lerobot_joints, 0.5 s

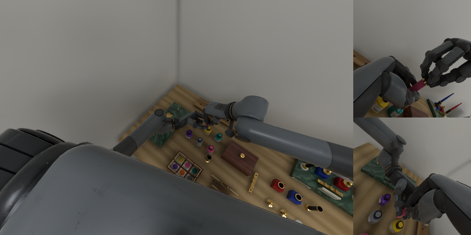R joints 49 60 -77 130 45 -44 25, 432 -15 193, 1 -1 -100, 44 90 0, 1, tips 16 38 123, 24 51 123, 6 60 125, -14 42 56. L joints -7 17 -19 96 110 -45 -10, 440 -12 143, -18 -98 -1, -98 18 -1, 8, tips 17 -34 123, 25 -59 124, 6 -59 124, -14 -43 56. Torso joints 791. Base. Head 20 60. Camera 113 23 729, 47 17 -87, 34 -94 0
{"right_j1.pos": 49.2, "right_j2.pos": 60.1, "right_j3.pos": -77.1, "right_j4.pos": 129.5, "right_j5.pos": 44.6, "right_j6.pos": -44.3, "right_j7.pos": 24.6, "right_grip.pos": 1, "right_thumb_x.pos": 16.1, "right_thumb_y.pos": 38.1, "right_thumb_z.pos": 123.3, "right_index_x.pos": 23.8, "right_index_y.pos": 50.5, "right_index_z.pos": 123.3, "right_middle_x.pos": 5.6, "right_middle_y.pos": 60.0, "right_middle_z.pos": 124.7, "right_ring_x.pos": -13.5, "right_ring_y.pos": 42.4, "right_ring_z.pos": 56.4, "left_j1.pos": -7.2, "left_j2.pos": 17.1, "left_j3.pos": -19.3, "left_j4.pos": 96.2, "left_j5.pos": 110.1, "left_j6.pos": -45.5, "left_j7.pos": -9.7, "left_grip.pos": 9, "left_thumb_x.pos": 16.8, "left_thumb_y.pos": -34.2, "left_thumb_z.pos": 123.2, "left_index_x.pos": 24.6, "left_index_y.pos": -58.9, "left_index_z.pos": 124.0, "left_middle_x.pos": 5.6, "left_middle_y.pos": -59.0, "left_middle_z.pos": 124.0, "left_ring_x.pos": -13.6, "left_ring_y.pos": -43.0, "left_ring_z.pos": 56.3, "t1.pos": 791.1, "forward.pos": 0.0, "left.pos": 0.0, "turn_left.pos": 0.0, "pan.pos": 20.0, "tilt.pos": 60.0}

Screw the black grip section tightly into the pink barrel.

{"right_j1.pos": 49.2, "right_j2.pos": 60.1, "right_j3.pos": -77.1, "right_j4.pos": 129.5, "right_j5.pos": 44.5, "right_j6.pos": -44.5, "right_j7.pos": 24.8, "right_grip.pos": 17, "right_thumb_x.pos": 16.8, "right_thumb_y.pos": 29.3, "right_thumb_z.pos": 123.4, "right_index_x.pos": 25.0, "right_index_y.pos": 62.5, "right_index_z.pos": 124.2, "right_middle_x.pos": 5.6, "right_middle_y.pos": 69.1, "right_middle_z.pos": 124.7, "right_ring_x.pos": -13.5, "right_ring_y.pos": 41.4, "right_ring_z.pos": 59.9, "left_j1.pos": -7.3, "left_j2.pos": 17.2, "left_j3.pos": -19.3, "left_j4.pos": 96.3, "left_j5.pos": 110.1, "left_j6.pos": -45.3, "left_j7.pos": -9.6, "left_grip.pos": 0, "left_thumb_x.pos": 20.2, "left_thumb_y.pos": -52.0, "left_thumb_z.pos": 117.2, "left_index_x.pos": 23.6, "left_index_y.pos": -47.0, "left_index_z.pos": 119.3, "left_middle_x.pos": 5.6, "left_middle_y.pos": -50.9, "left_middle_z.pos": 120.1, "left_ring_x.pos": -13.5, "left_ring_y.pos": -43.1, "left_ring_z.pos": 56.3, "t1.pos": 791.1, "forward.pos": 0.0, "left.pos": 0.0, "turn_left.pos": 0.0, "pan.pos": 19.9, "tilt.pos": 59.9}
